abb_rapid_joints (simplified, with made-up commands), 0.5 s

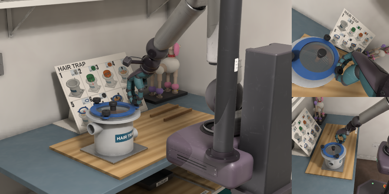R joints -30 6 -29 129 -21 10 31, 456 7 199, -1 1 -100, 98 -17 -1, 21, tips 15 29 124, 24 64 125, 6 66 125, -11 43 56, -22 41 51. Torso joints 729. Base. Camera -713 1014 685, 71 -64 -29, -67 -74 0
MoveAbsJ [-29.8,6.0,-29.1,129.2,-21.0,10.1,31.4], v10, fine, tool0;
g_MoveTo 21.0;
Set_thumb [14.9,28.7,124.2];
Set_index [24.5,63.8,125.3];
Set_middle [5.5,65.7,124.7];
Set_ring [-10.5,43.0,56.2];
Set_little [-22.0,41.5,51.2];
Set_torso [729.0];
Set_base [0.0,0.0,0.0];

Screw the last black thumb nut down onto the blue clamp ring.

MoveAbsJ [-63.0,15.6,-55.5,124.5,-35.2,27.9,81.7], v300, fine, tool0;
g_MoveTo 6.2;
Set_thumb [17.5,42.8,120.3];
Set_index [22.9,56.2,123.3];
Set_middle [5.3,59.1,122.6];
Set_ring [-10.8,43.3,56.0];
Set_little [-21.3,40.7,51.8];
Set_base [0.0,0.1,0.0];
